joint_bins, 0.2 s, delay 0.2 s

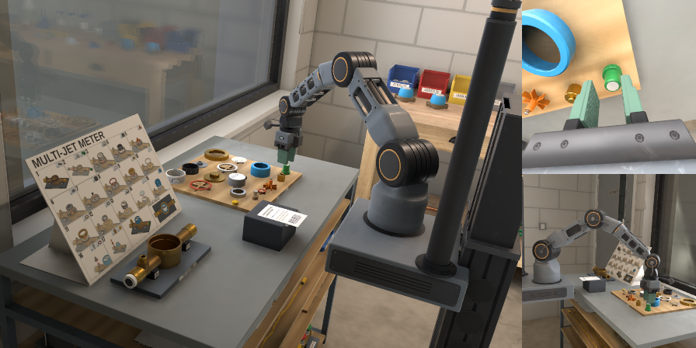R joints 40 50 79 0 51 -29, 482 -348 67, 0 0 -100, -19 -98 0, 31. Torso joints 523. Base. Camera -25 1240 694, 32 -87 -38, -92 -39 10

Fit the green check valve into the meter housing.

128 128 127 128 128 128 83 128 128 128 128
